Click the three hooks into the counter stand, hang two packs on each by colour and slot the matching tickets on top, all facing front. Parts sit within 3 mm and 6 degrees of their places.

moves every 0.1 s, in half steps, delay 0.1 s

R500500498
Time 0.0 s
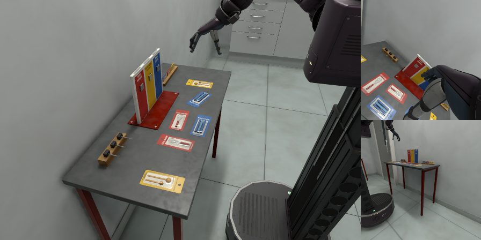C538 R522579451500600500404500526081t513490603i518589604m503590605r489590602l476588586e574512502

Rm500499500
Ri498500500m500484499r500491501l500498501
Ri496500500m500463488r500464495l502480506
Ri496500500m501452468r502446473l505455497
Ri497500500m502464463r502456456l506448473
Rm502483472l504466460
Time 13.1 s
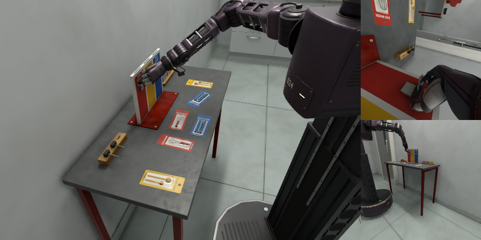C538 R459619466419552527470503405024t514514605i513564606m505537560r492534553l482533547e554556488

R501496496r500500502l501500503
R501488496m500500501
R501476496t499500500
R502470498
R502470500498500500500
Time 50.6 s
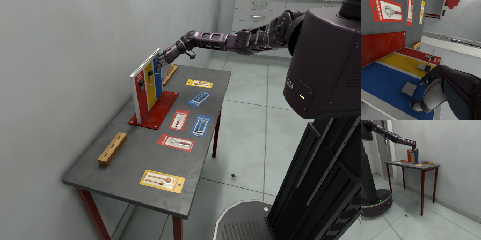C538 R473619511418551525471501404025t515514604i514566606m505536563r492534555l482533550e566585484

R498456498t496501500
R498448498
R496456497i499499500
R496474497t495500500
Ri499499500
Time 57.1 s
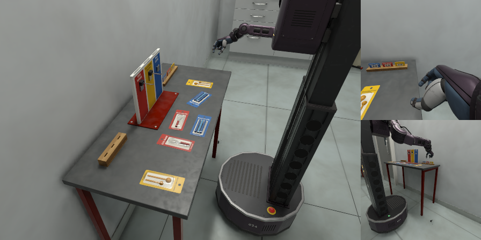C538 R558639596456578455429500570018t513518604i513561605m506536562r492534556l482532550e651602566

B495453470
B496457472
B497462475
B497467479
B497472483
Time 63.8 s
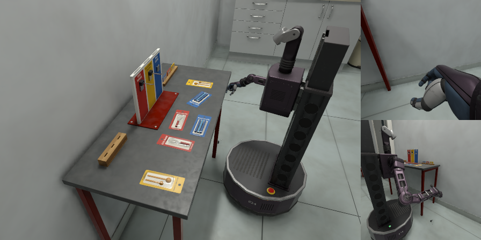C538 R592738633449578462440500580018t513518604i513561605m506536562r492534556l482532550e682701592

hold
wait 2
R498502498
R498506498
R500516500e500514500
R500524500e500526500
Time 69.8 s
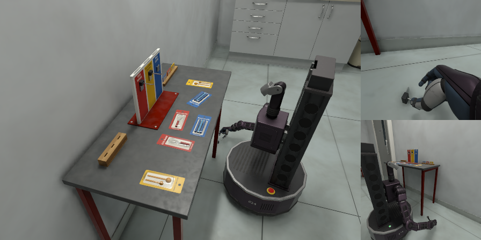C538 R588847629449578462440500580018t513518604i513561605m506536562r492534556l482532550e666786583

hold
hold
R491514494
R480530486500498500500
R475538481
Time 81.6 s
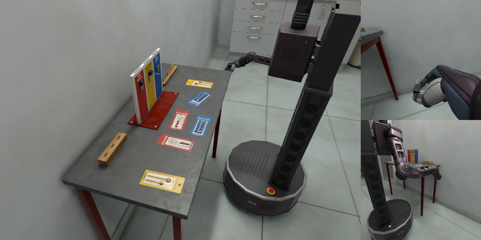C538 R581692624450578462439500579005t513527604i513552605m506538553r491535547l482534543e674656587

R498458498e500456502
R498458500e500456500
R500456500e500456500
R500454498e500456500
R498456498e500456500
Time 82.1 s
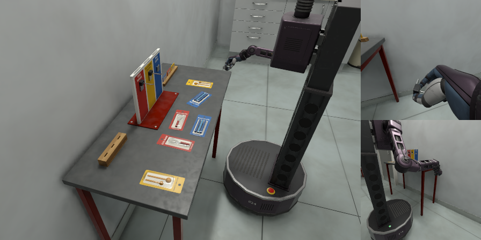C538 R581680624450578462439500579005t513527604i513552605m506538553r491535547l482534543e674645587

R498458498e500456500
R498456500e500456502
R500456500e502458500
R498456500e500458500
R498456498e500456500
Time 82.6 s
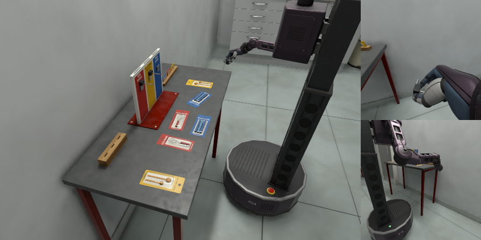C538 R581668624450578462439500579005t513527604i513552605m506538553r491535547l482534543e674633587

R498456498e502456500
R500458498e502456500
R500458498e500456500
R498456498e500456500
R498458498e500458500
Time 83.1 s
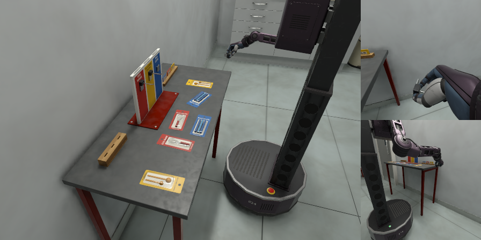C538 R581658624450578462439500579005t513527604i513552605m506538553r491535547l482534543e674621587

R498464500t503518493r500501500l500501499e500458500
R500474500e498462500
R498482498e498476500
R498490498e500490500
Re500498500
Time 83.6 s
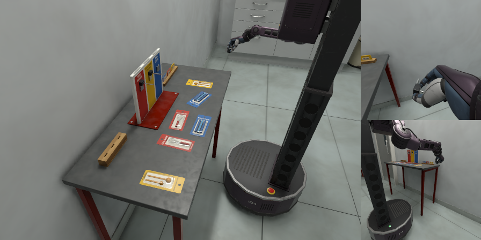C538 R581649624450578462439500579005t513527604i513552605m506538553r491536547l482535542e674612587

hold
hold
R486500487509486494500
R472502475521472487500
R460504464529460483500
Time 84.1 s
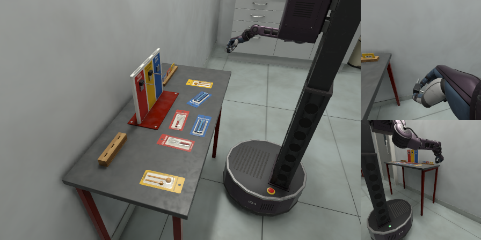C538 R580649622455581462434499575005t514528604i513552605m506538553r491536547l482535542e673611587

R453504457534454480500t501517494
R452504453538452480500
R452506451540452483500
R452508451541452485500
R452508451541452487500
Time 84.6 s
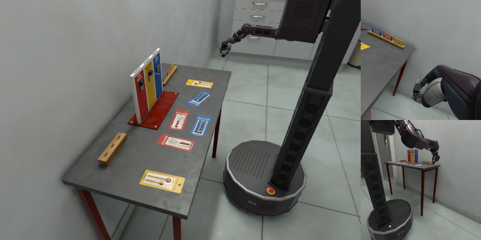C538 R568651611483596480408492540005t513527604i513552605m506538553r491536547l482535542e663610595

R452506451542452491500
R454508449542452493500
R456508450543452498500
R458510452542452501500
R458510452541452507500
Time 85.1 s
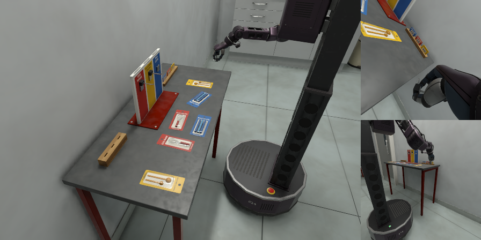C538 R557654600491599514401491493005t513527604i513552605m506538553r491536547l482535542e651612596

R460510450541452509500
R460510450540452513500
R460510452538452517500
R461512455535450520500
R463512455532450524500
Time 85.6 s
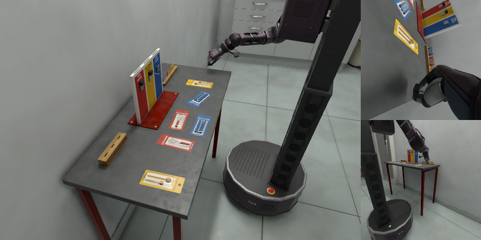C538 R545657588467586540415492447005t513527604i513552605m506538553r491536547l482535542e644614595

R465512459530452528500
R466512461528456527500
R473510469522464522500
R480506476518472515500
R490502486509484508500
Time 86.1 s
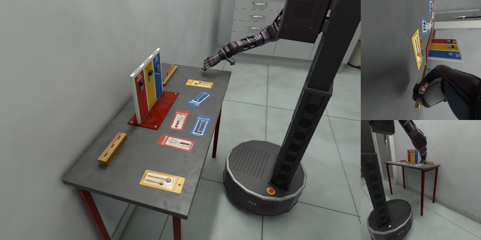C538 R536659578434564539444493417005t513527604i513552605m506538553r491536547l482535542e638612597

hold
R500500498
hold
R498502498
R498512498
R498522498
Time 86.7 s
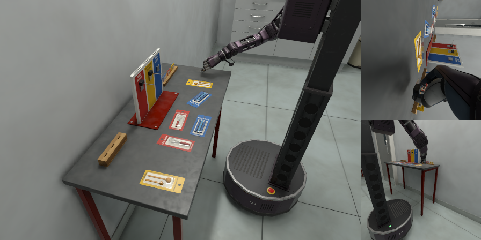C538 R535659577431562538448494415005t513527604i513552605m506538553r491536547l482535542e636611598

R500524498t500517494i503483493
R500520498
R498514498
R498510498
R500506498
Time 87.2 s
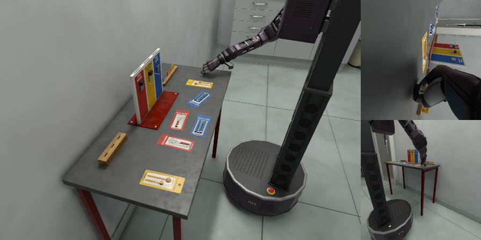C538 R535665577431562538448494415005t512527604i513552605m506538553r491536547l482535542e635612596

hold
hold
hold
Rt501509498i502491498
Rt499500500i500499500
Rt500498500i500502500
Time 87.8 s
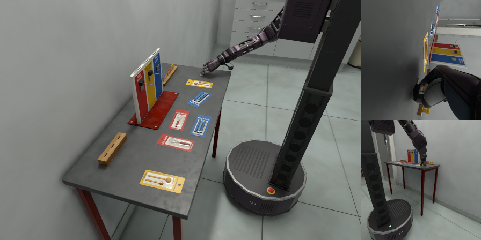C538 R535665577431562538448494415005t512527604i513552605m506538553r491536547l482535542e635612596

Rt500496500i500504500
hold
Ri500502500
hold
Ri500501500
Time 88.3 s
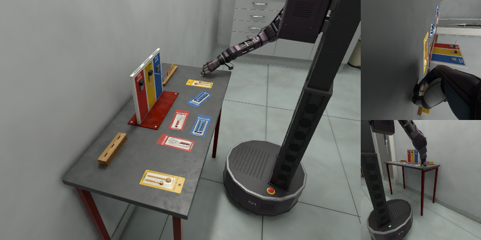C538 R535666577431562538448494415011t512523605i513556605m506538553r491536547l482535542e635612596

R498484498t500495500i500507500m500499504r500498502l500499503
R498458498i500508500m500499506r500498503l500499502
R498434500t500493500i500507500m500499506r500498505l501498505
R500418498500502500500m500500505r500499504l500499502
R500420500492514490500t501497500m499500504l501498503
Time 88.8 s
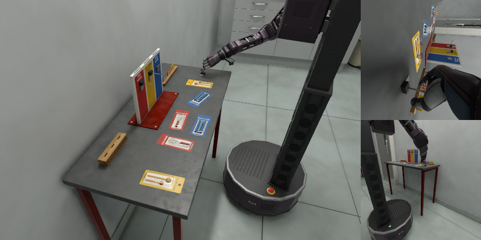C538 R535656577431562538448494415020t512517605i513564605m506536558r491534551l482534546e636610599

R498436502480530478500r500500502l501499502
R495454503471542470500r500500502l501499502
R497466506467548468500
R499474508465548469500r500500502l500500501
R498480510460548473500
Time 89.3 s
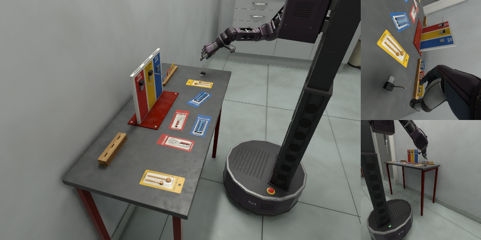C538 R535642579461583539422492438023t513515605i513564605m505536562r492533554l482532549e633611598

R498488510459548477500
R500494510457546480500l500501501
R500498510456546484500
R502504511455546488500
R502510511453548490500
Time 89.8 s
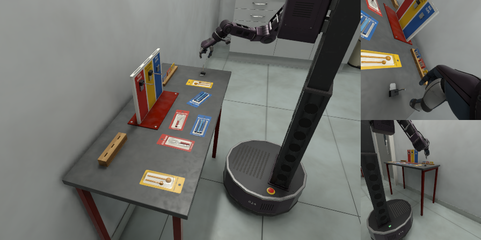C538 R536641581490599512402493480023t513515605i513564605m505536562r492533556l482533550e627613593

R502514513452546494500
R504520513454546498500e512524470
R506530511455546504500
R508536512456546508500
R506538509459544511500
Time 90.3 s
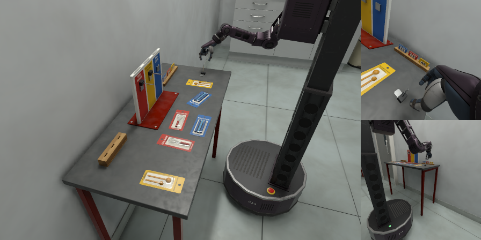C538 R537646583489595472403496525023t513515605i513564605m505536562r492533556l482533550e629618585

R507536507466538510500
R505528505472530509500
R504518503482520507500
R502508500493508503500
hold
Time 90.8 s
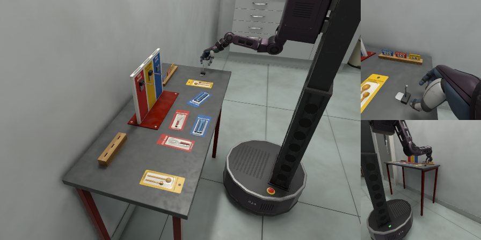C538 R538653585472584454414500551023t513515605i513564605m505536562r492533556l482533550e635623577

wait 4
R499498496
hold
hold
hold
R495516491
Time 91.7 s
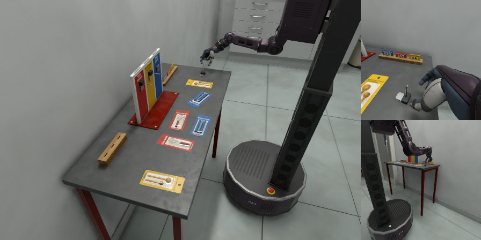C538 R538653584472584453414500551023t513515605i513564605m505536562r492533556l482533550e635623577

R491530484498498500500
R487536479
R485536479500498500500
R489532480
R491524484500498500500t500505500i500496500
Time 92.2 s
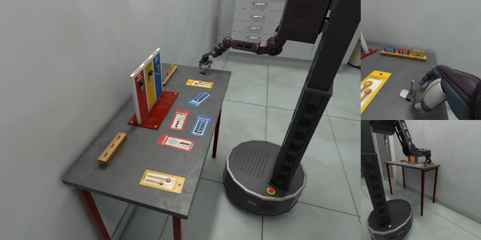C538 R535660581473584452413500550023t513515605i513564605m505536562r492533556l482533550e633624574

R494520487
R494518489t500505500i500496500
R495512491t500504500i500496500m500500501
Rt500504500i500496500
Rt499504500i500496500
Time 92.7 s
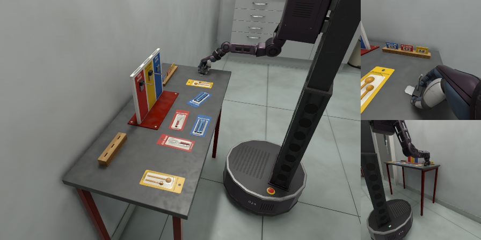C538 R534665578473583452413500549016t513520605i513560605m505536562r492533556l482533550e631624572

Rt499505500i500496500
Rt499505500i500496500
Rt499506498i500495499m500501499r500500499
R500500498t500513496i501488497m500500498r500500498l500500498
R500484500t500518493i502483494m500500497r500500497
R500464500t501514496i502486496l501500498
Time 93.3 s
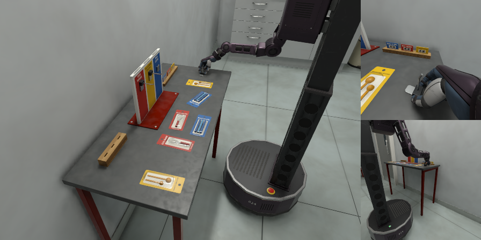C538 R534665578473584452413500549011t513523604i513557605m505537561r492534555l482533550e631624572

R500444500t501508498i502491498m500500497r500500498l501501498
R500434498t500506499i501493499r500500498
R498442498i501493498m500500497r500500498l500500498
R498456498r500500498l500500498
R500476498t501507498m500500497r500500498
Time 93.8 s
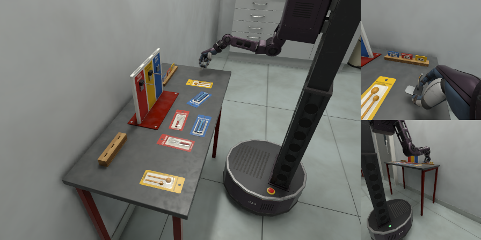C538 R534652578473584452413500549012t513523604i513557605m505536557r492534551l482534547e631624574

R500492498
Rt501508498r500501498l500501498
Ri501494499m500501499
hold
hold
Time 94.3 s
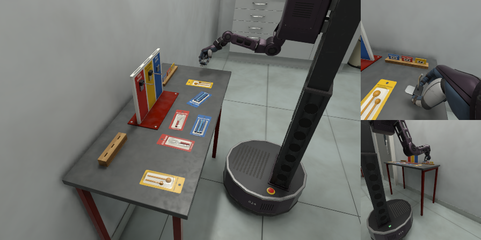C538 R534649578473584452413500549012t513523604i513557605m505537554r492534549l482535544e631624574

B500502501
Ri500493498r500501499 B499509503
B498519505
B496529508
B495538511
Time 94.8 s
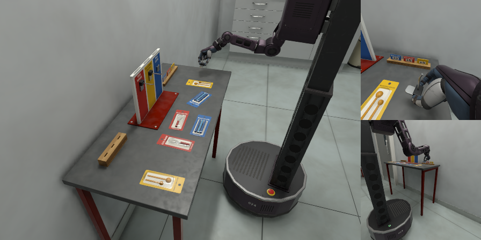C538 R532649574474583451412500548012t513523604i513557605m505537554r492535548l482535543e629624570

B494547513
B493553515
B492558517
B492563518
B492566519
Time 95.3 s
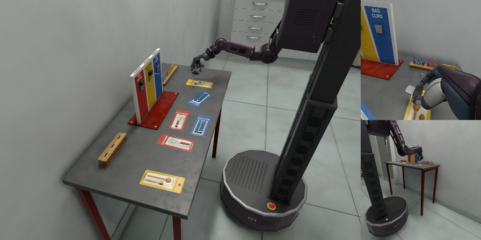C538 R519649543476584450410500544012t513523604i512557605m505537554r492535547l482535543e616624545

B491568520
B491567520
B491566519
B491563518
B492559517
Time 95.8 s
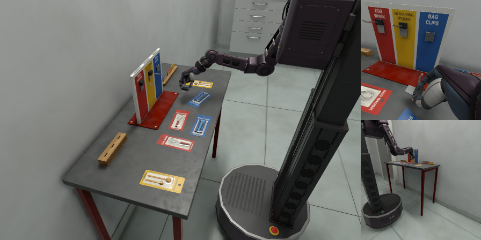C538 R503649500480584449407500537012t513523604i512557605m505537554r492535547l482535543e600624509

B493554516
B494547513
B495538511
B496529508
B498519506
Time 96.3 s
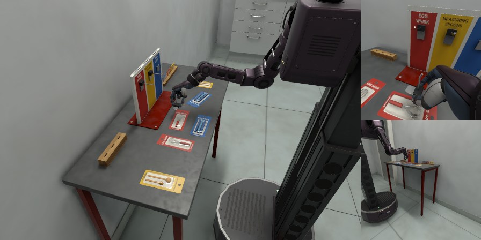C538 R495649468483584448405500532012t513523604i512557605m505537554r492535547l482535543e591624481

B499510503
hold
hold
hold
hold
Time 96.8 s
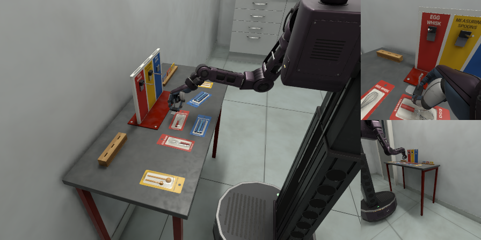C538 R493649460483584448405500531012t513523604i512557605m505537554r492535547l482535543e589624476

hold
R505488507514488499500
R509476518527474499500
R511466528539464499500i502492498m500500499r500501500
R510462532545458500500
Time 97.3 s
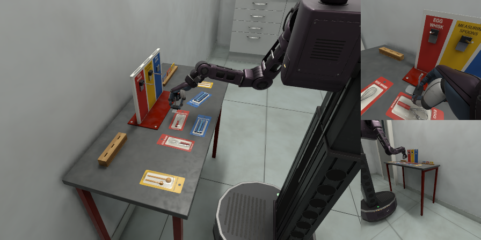C538 R494647462488588455402498522012t513523604i512557605m505537554r492535547l482535543e588622480

R508460534546456502500
R508460536548456504500
R505460538548456506500t501507499i500493499
R502460537547456508500
R497462540545456512500
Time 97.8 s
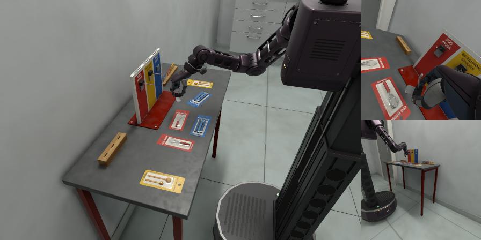C538 R496637474495600494402494480012t513523604i513557605m505537553r492536548l482535543e583613495

R493462541544456516500
R488462545543456522500
R486464546541456523500
R481464549540456527500t501509498i502491498
R476464553537456529500t501510497i502489497
